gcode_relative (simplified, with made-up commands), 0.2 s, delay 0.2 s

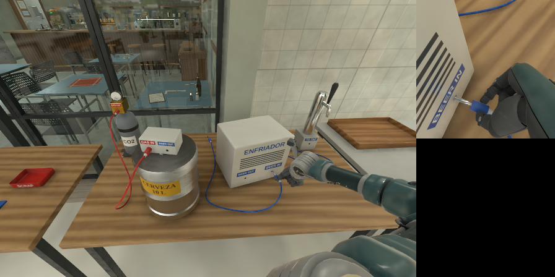R 278 -673 54, 57 14 -81, -35 -85 -38, 3, tips 13 34 124, 16 60 125, 6 45 63, -10 43 56, -22 42 51. Base. Head -44 36. Camera 112 -68 667, 58 -56 -59, -70 -72 0

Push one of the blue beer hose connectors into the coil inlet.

G91 G1 X-0.4 Y0.2 Z-0.4 A0.0 B0.0 C0.0 S0.0
M100 (thumb) 1.0 6.2 -3.5
M100 (index) 1.1 -5.7 -3.6
